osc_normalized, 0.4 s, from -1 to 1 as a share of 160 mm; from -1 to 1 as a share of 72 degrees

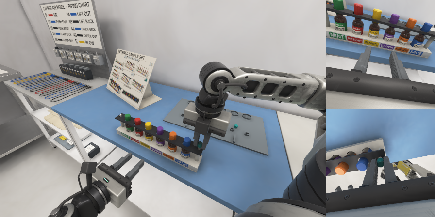R 280 -303 111, 0 0 -100, -90 -43 0, 14. L 385 -123 46, 42 -89 -17, -91 -42 0, 41. Base. Camera 113 -50 422, 69 -47 -55, -57 -82 0

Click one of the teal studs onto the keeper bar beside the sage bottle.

[-0.002, -0.002, -0.052, 0.000, 0.000, 0.000, 1.00, 0.000, 0.000, 0.000, 0.000, 0.000, 0.000, 0.26, 0.000, 0.000, 0.000]
